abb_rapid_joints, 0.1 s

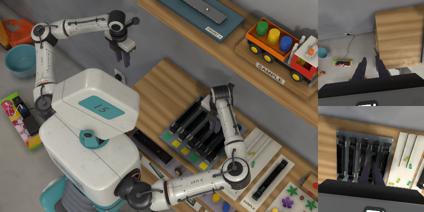R joints 106 38 -101 94 102 -88 52, 492 -186 74, 1 0 -100, 3 -100 0, 14. L joints 101 56 -82 104 100 -105 -129, 438 281 132, 0 -1 -100, 3 -100 1, 35. Torso joints 247. Base. Camera -254 -656 1734, 35 37 -86, 70 -71 -2
T_ROB_R: MoveAbsJ [106.0,38.2,-101.3,93.5,102.0,-87.6,52.1], vmax, fine, tool0;
T_ROB_R: g_MoveTo 13.6;
T_ROB_L: MoveAbsJ [100.5,56.3,-81.5,103.7,100.3,-105.0,-128.9], vmax, fine, tool0;
T_ROB_L: g_MoveTo 34.5;
Set_torso [247.1];
Set_base [0.0,0.0,0.0];

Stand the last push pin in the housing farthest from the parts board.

T_ROB_R: MoveAbsJ [106.7,47.1,-101.1,100.5,100.9,-88.8,50.5], vmax, fine, tool0;
T_ROB_L: MoveAbsJ [100.5,56.3,-81.6,103.8,100.2,-105.0,-128.9], vmax, fine, tool0;
